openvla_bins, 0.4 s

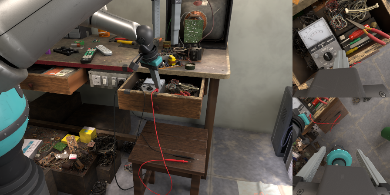R 51 -168 631, 2 88 47, 48 40 -78, 80. L 47 -51 938, 24 70 67, 76 29 -58, 0. Camera 1108, -2 -88 -47

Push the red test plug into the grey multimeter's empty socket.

128 128 128 128 128 128 255 128 135 132 128 128 128 0
